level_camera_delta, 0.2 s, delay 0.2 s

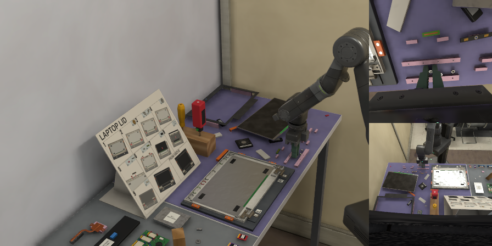R 359 1123 1573, 0 100 0, 54 0 84, 8. Base. Camera 1142, -4 52 86, 100 7 0

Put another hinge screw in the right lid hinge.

R498469498500497500499
